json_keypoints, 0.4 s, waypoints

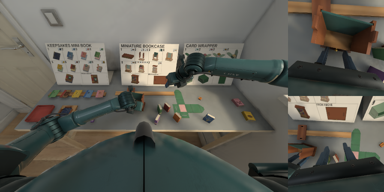R 508 -155 167, 44 12 -89, 27 -96 0, 44. L 438 56 35, 41 -8 -91, -22 -97 -1, 44. Base. Head 0 50. Camera 107 0 542, 65 0 -76, 0 -100 0
{"right": {"points": [455.7, -169.7, 273.4, 499.6, -123.9, 166.7, 516.9, -185.7, 166.6]}, "left": {"points": [388.4, 65.6, 143.4, 430.8, 24.4, 34.2, 445.0, 86.9, 35.0]}, "base": [0.0, 0.0, 0.000], "head": [0.000, 0.868]}

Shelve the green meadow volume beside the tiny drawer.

{"right": {"points": [455.5, -169.5, 273.6, 499.4, -123.6, 166.8, 516.8, -185.5, 166.7]}, "left": {"points": [379.9, 67.9, 145.8, 422.3, 26.7, 36.5, 436.5, 89.2, 37.3]}}
